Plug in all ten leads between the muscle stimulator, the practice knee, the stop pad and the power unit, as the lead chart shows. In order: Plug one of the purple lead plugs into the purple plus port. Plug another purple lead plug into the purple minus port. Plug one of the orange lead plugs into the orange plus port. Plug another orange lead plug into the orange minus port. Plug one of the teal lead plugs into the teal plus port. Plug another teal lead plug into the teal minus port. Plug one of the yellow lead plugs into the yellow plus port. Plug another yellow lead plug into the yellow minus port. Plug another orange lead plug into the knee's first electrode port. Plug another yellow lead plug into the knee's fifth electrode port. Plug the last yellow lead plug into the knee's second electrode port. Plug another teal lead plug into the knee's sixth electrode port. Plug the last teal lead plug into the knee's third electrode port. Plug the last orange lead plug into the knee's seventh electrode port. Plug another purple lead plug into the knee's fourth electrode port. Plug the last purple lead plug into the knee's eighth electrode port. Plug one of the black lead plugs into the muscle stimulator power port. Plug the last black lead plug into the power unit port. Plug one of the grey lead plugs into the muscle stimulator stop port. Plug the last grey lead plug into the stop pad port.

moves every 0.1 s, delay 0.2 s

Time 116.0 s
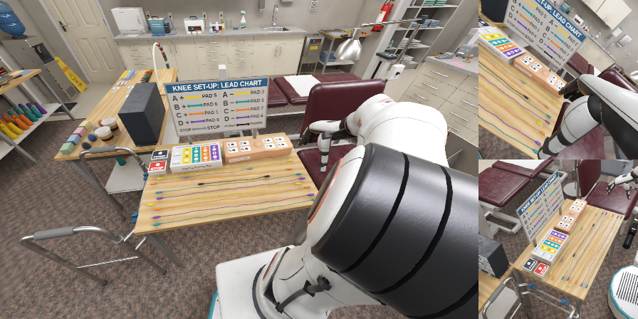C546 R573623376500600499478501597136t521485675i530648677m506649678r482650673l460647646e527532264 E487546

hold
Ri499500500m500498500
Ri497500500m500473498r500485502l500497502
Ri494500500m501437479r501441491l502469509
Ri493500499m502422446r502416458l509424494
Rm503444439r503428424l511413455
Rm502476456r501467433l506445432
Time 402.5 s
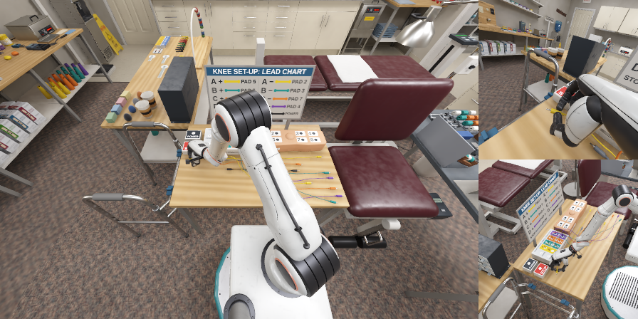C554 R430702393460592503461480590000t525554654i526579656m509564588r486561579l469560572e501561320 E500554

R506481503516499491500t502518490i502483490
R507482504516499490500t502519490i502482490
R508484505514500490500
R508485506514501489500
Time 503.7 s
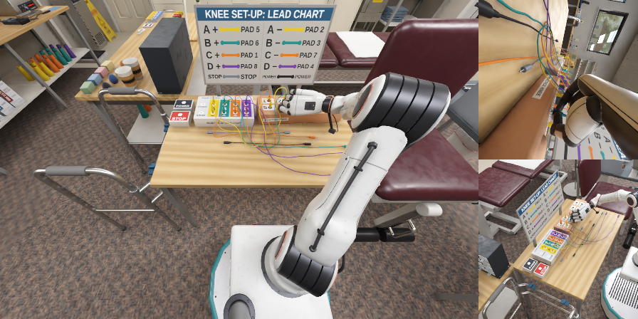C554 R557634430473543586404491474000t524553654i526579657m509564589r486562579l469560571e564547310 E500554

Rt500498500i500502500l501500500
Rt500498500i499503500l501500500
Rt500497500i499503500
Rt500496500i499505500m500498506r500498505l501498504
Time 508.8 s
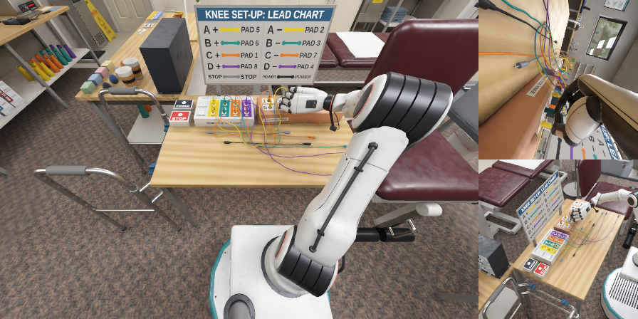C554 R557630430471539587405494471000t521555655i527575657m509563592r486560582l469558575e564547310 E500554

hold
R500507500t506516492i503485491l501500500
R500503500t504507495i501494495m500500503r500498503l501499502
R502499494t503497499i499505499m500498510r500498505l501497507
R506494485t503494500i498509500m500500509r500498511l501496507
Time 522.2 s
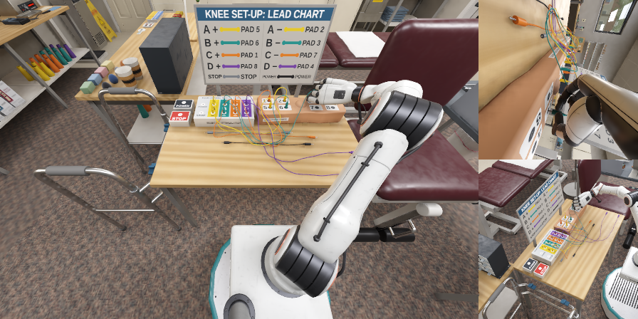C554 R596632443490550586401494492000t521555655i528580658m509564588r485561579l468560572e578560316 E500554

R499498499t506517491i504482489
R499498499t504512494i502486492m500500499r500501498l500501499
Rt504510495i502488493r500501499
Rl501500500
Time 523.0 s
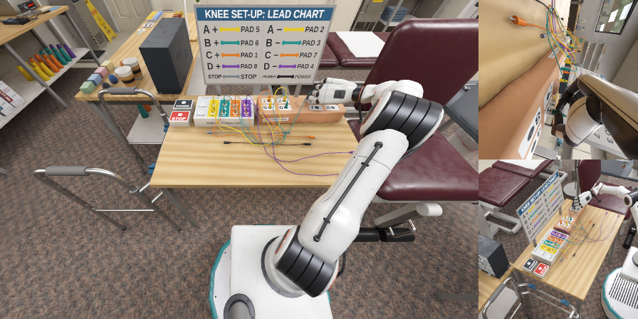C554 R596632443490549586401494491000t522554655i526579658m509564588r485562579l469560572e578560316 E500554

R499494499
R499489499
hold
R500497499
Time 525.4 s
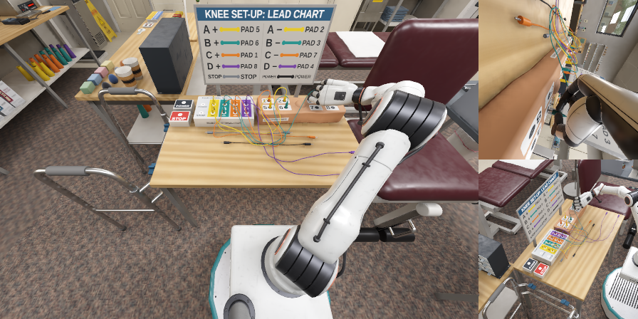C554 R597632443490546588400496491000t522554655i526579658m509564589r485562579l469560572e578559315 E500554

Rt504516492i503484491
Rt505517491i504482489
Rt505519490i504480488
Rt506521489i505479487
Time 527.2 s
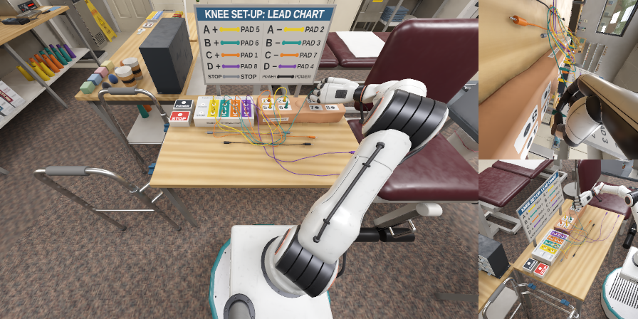C554 R597630442490547588400496491000t522554655i526579658m509564588r486562578l468560571e578558315 E500554

R497502502
R497504501
R498504500
R499505499
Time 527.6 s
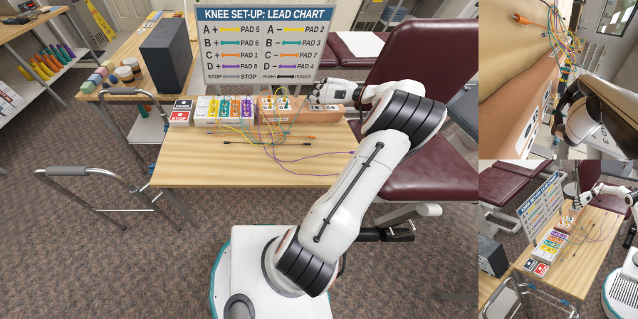C554 R596630443490546588400496491000t522554655i526579658m509564588r486562578l468560572e578559315 E500554

R499504499
R500503499i503488493r500500501
Rt504514493i503486492m500500501
Rt504516492i503484491
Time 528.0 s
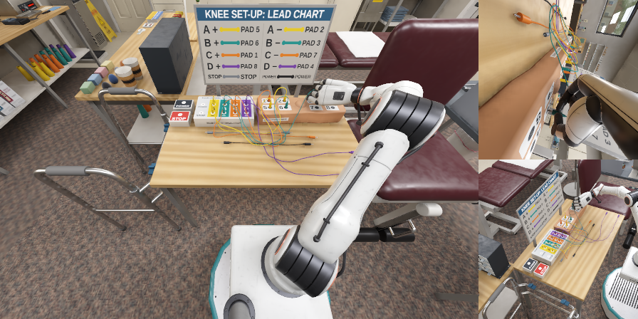C554 R596632443490546588400496491000t522554655i526579658m509564588r486562578l468560572e578559316 E500554

Rt504518491i503482490
Rt505520489i504481488
R499500499t505521488i505479487
hold
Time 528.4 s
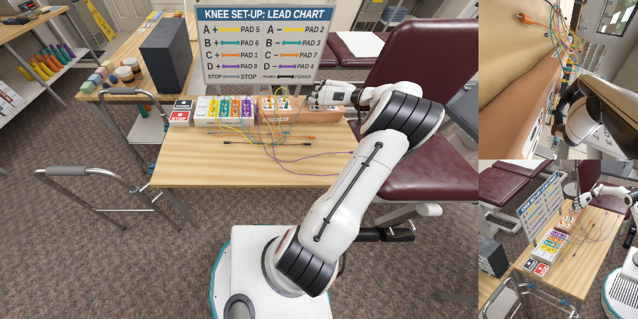C554 R596633443490546588400496491000t522554655i526579658m509564589r486562579l469560572e578559316 E500554

hold
hold
R500501498
R499502499
R499502500
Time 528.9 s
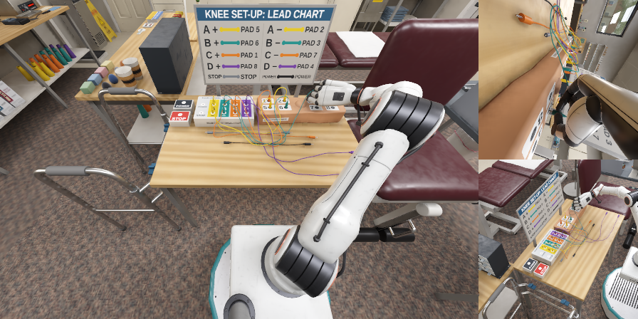C554 R596633443490546588400496491000t522554655i526579658m509564589r486562579l469560572e578559316 E500554

R499503499
hold
R500504499
hold
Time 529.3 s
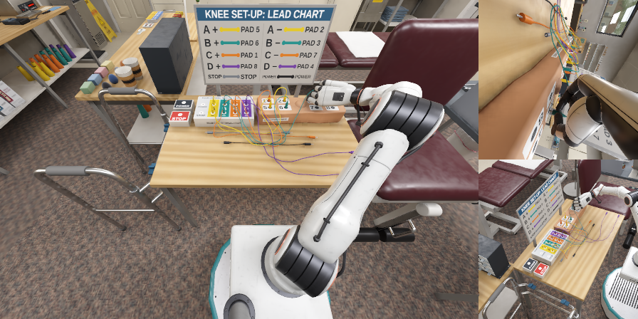C554 R596633443490546588400496491000t522554655i526579658m509564589r486562579l469560572e578559316 E500554

hold
hold
hold
hold
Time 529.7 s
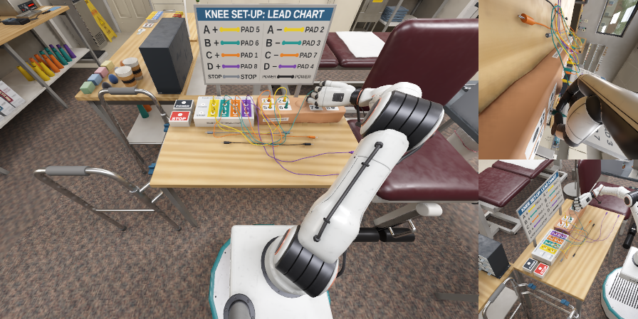C554 R596634443490546588400496491000t522554655i526579658m509564589r486562579l469560572e578560316 E500554

hold
R499502499t502511495i502489494
Rt499500500i500499500
Rt500499500i500501500
Rt501498500i500502500
Rt501497500i500503500
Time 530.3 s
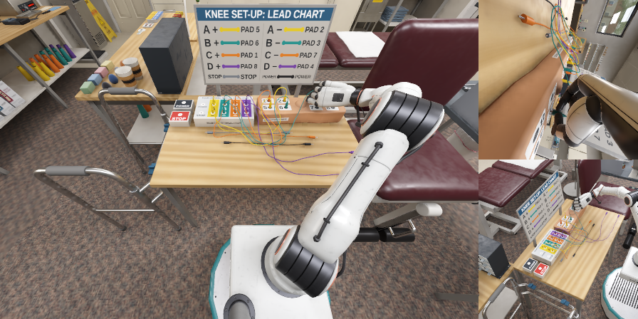C554 R596634443490546588400496491000t521553655i526579658m509564589r486562579l469560572e578560316 E500554

Rt500497500i499503500
Rt501494500i499506499m500498506r500497504l501498504
Rt502497500i500504499m500497510r500498504l500498504
Ri500502499m500497511r500497509l501497508
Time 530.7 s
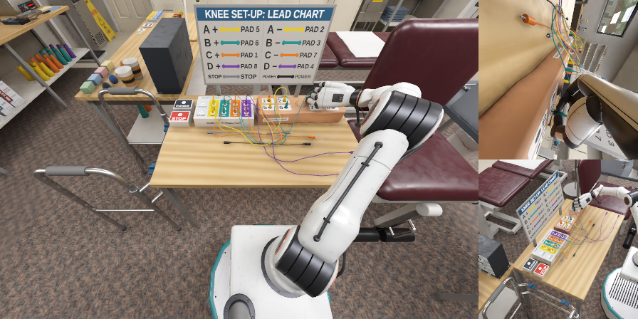C554 R596634443490546588400496491002t522550655i525583658m509564589r486561580l469560572e578560316 E500554

Rm500500509r500499506l501499504
R499495500501500500500m500500503
R499489500503499501500m500500503r500500503l500500502
R499486500505499502500m499500503
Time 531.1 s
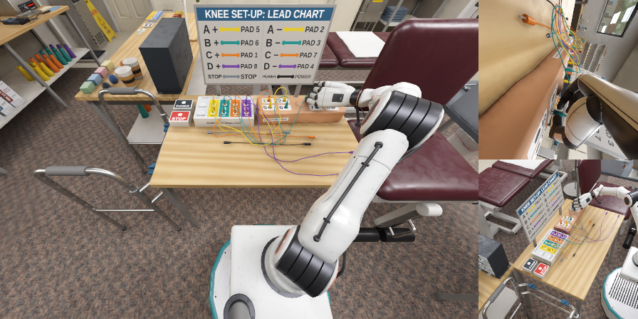C554 R596634443490546588400496491005t524547655i525586657m509561602r486558588l469557579e578560316 E500554

R500486500505499502500r500500503l500500502
R500490499504499501500r500500503l501500502
R500495499m500501501l501500502
Rr500499502
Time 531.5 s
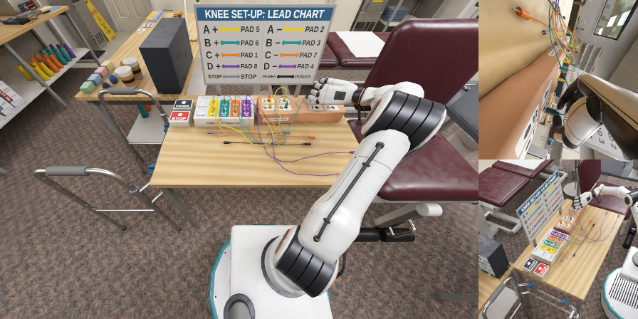C554 R596629444488540591401494489005t524548655i525586657m509561605r486558591l469557581e578559315 E500554

Rl500499502
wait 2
Rt500505500i500494500
R499499499
Ri501494500
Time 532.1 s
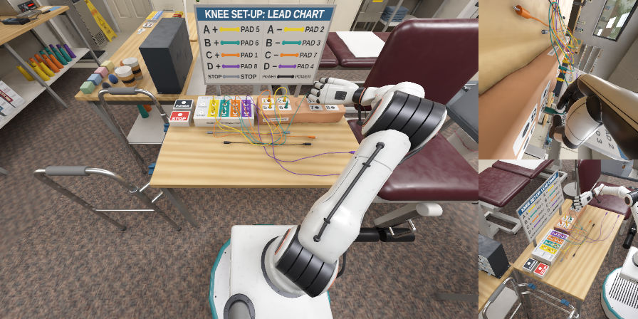C554 R596628444488539591401494489005t524548655i525586657m509562605r486557594l469555584e578559315 E500554

Rt501503499i501494499
Rt501503499i501494499
Rt500503500i500494500
Rt500503500i500495500
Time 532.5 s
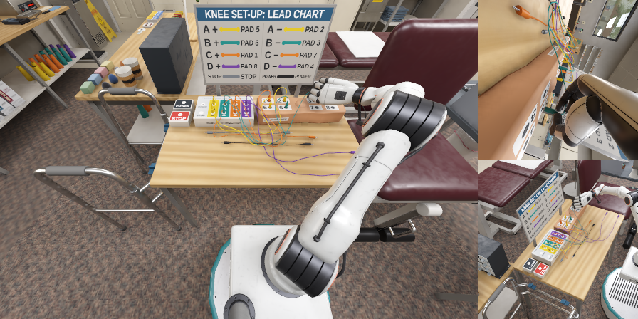C554 R596628444488539591401494489000t524553655i526579657m509562605r486557594l469555585e578559315 E500554

Rt500504500i501495499
Rt500504498i501495497m500500499r500500499
Rt500505498i501495497m500500497r500500497l501500498
Rt501506497i501494497m500500496r500500496l501501497
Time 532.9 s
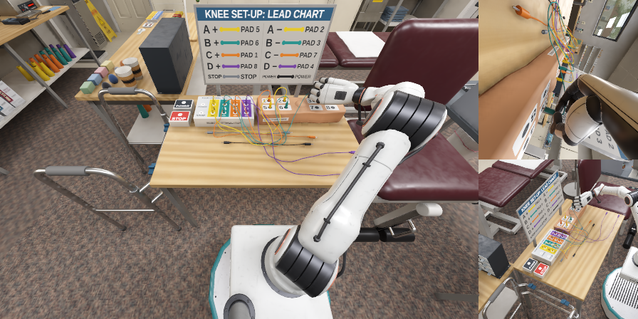C554 R596628444488539591401494489000t524555655i527575658m509562605r486557594l469555585e578559315 E500554

Ri501493497m500500496l501501496
Rt501507496i501493496m500500496r499501497l500501497
hold
R499501499t501509496i502492495m500500498r500501497l500500498
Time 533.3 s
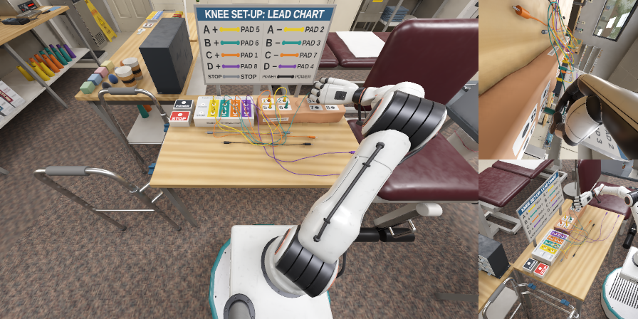C554 R596628444488539591401494489000t524555655i527575658m509562601r486557590l470556582e578559315 E500554

R499503498
R500505498t501510495i502491494m500500498r500501498
R500508498
R500511498t502511495i502489494m500500498r499501499l501501499
R500512498
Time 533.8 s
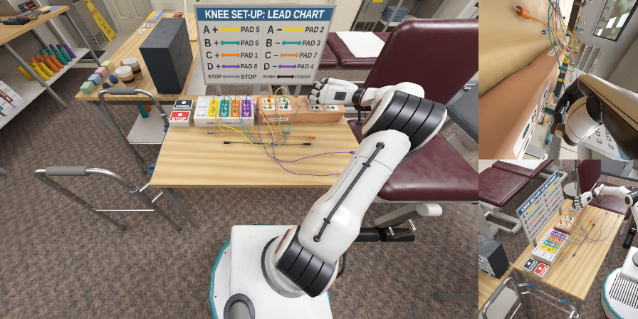C554 R596628444488539591401494489000t524555655i527575657m509562598r486558587l470557579e579559315 E500554

R500513498t502512494i502488493m500500498r500500498l500501498
R499513500
Rt503513493i503487492r500500498
hold
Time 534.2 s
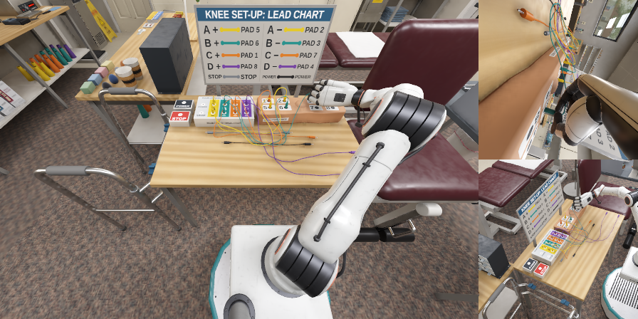C554 R596630443488539591401494489000t524555655i527575658m509562596r486559586l470558578e579560316 E500554

R499509500t503514493i502485492m500501499r500501499l501500499
hold
Rt502516491i496485491m500501498r500501499
R501512499
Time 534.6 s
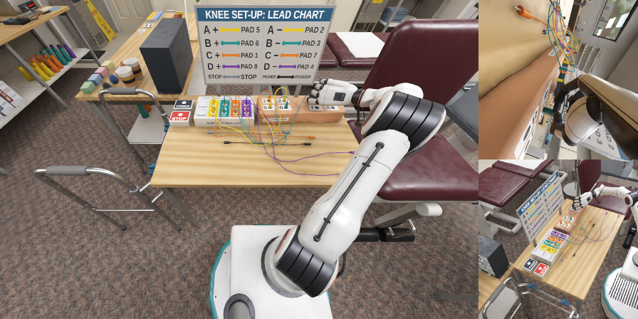C554 R595629444488538592401494489000t524554655i533575657m509562595r486559584l469558576e579560316 E500554

Rt504517491i499484490m500500498r500501498l500501499
hold
Rt504518490i499483489l500501499
hold
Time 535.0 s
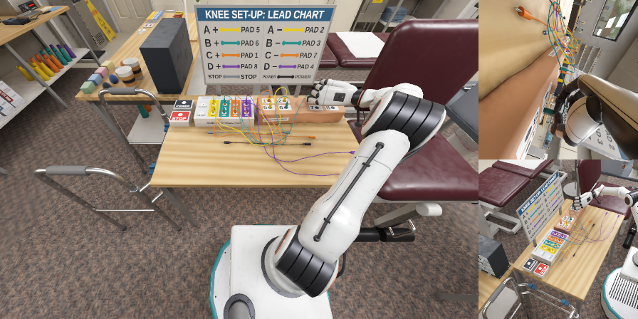C554 R595630444488538591401494489000t521555655i529574657m509563593r486560583l469558575e579560316 E500554

Rt507518490i503482489m500500499r499500499l501500499
R500507500t507516491i502485491m500501500r499500500l501499500
R499502500t506508495i501494495m500500503r500498504l501498503
R499496494t505497499i499506499m500500507r500498505l501499504
R500492484t504494500i498510500m500498512r500498510l501498508
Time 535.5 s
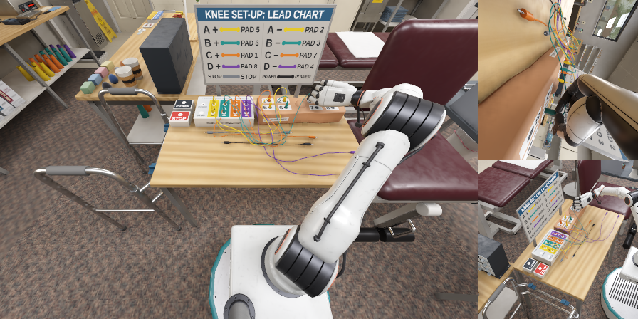C554 R595630443488539591401494489000t519556655i527574656m509563592r486560582l469559574e579560316 E500554

R500488475498498498500t504493500i498511501r500499508
R497486473494495494500t501495500i499506501m500498505r500499507l500499505
R494487476491492491500m499500503r500500503
R493491482489491489500i500499500l500500502
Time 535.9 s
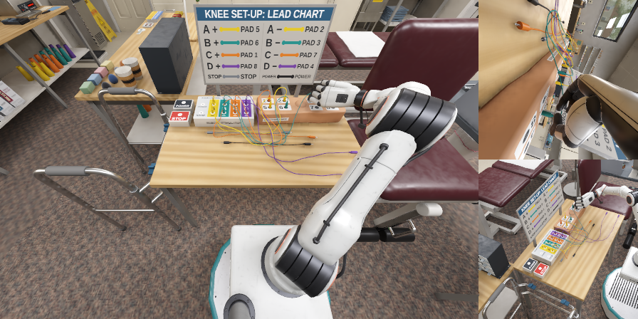C554 R595628439488540591401495489000t524552654i526581656m509562601r486557589l470556581e577555311 E500554

R493495486488490489500t500501500
R492496488488490489500m500501500
R492497488488490489500
R492496488488490488500
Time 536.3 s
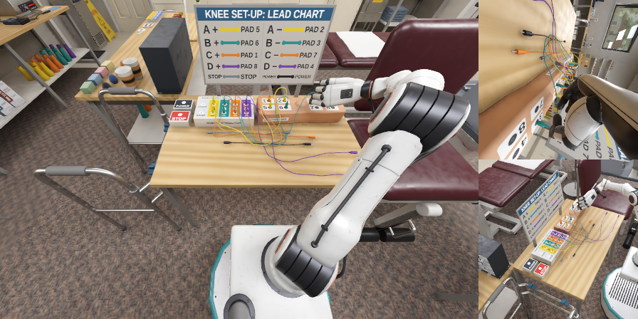C554 R593625428484555582403508476003t525549654i525585657m509561605r486557594l469556585e574551309 E500554

R493497488488490488500
R493498488488490488500
R492499488488491489500
R491499488488491489500
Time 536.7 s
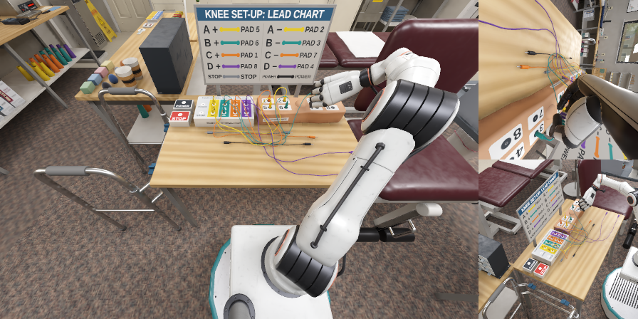C554 R590624423483568571409518462002t525550654i525584657m509562605r486557594l469556585e571551310 E500554

R492500488488491489500
R492501488488490488500
R492501488488490488500
R491501488488491489500
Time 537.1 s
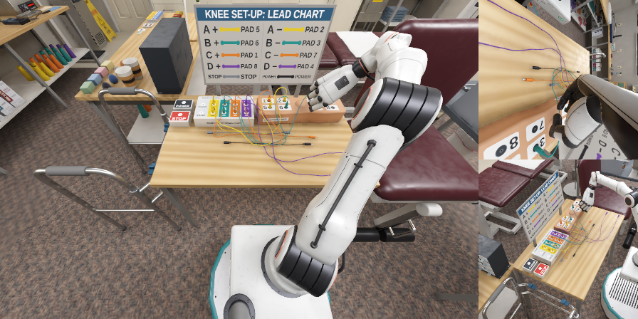C554 R587625417487582556419525446002t525550654i525584657m509562605r486557594l469556585e567551314 E500554

R492502489488491489500
R492503488488491488500
R491504488488491488500l501500500
R491505488488491488500
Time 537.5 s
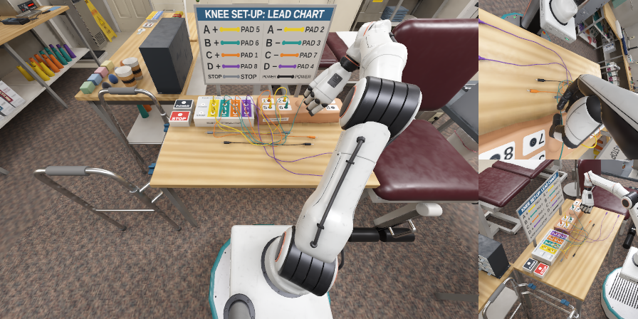C554 R585626411495591541433527431002t525550654i525584657m509562605r486557594l469556585e562553318 E500554

R492507489488491488500i501500500
R492508490488490488500
R493508490488491488500
R493510491488491488500i499499500
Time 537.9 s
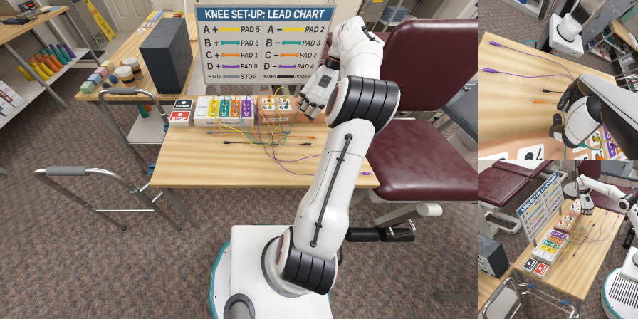C554 R582629405509597524451525417002t525550654i526584657m509562605r486557594l470556585e557554321 E500554

R494512492488491488500
R495513493488491488500
R496513494488491488500
R496514495488491488500
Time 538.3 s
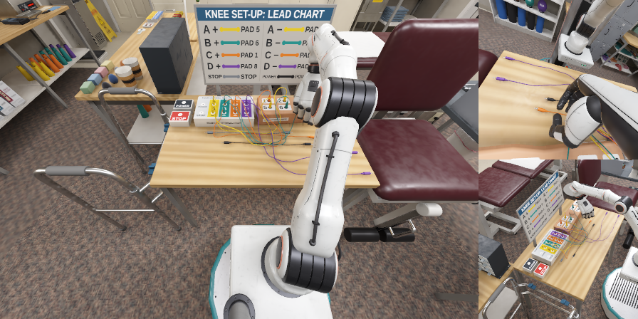C554 R580633400523597510467517407002t525550654i525584657m509562605r486557594l470556585e551557326 E500554

R496517496489492489500
R497520497491492490500
R498522497493494492500
R499520498
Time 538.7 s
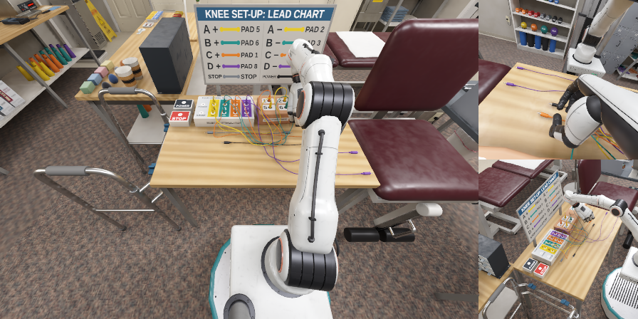C554 R580639398538592498482505402002t525550654i525584657m509562605r486557594l470556585e545562331 E500554

R500513499499500499500
R500505499
hold
R500499499i501500500
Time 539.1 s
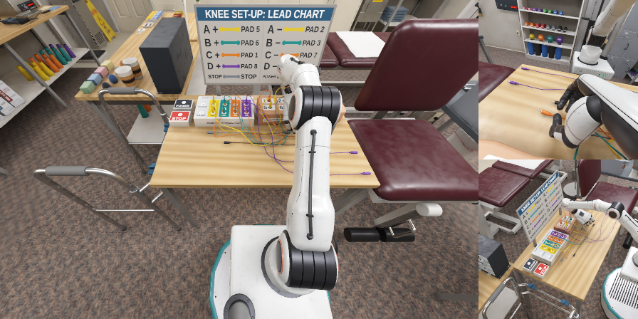C555 R580647397545589494488500401002t525550654i525584657m509562605r486557594l470556585e543566334 E500554

Rm499500500
hold
Ri499500500m500500501
Rm501500500
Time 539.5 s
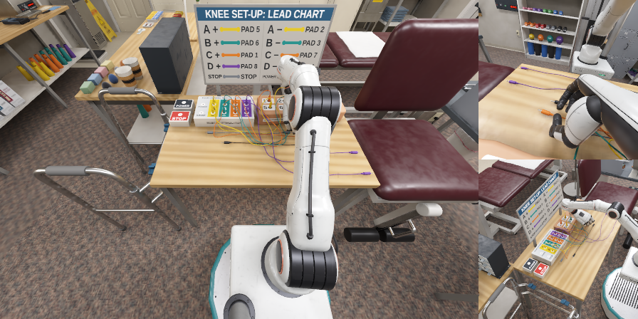C555 R580648397545589494488500401002t525550654i526584657m508562605r486557594l470556585e543566334 E500554

hold
hold
hold
R501500499
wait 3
R508505496
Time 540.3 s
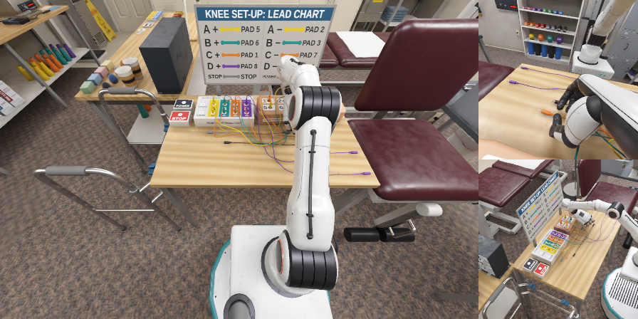C555 R580648397545589494488500401002t525550654i525584657m509562605r486557594l470556585e543566334 E500554

R516512493
R519517491
R516517492500501500500
R510516495
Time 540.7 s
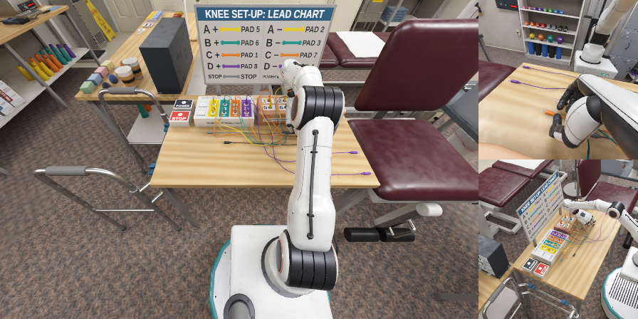C555 R584652395545589494488500401002t525550654i525584657m509562605r486557594l470556585e544566334 E500554

R504512497
R500506498
R500503499t499499501
hold
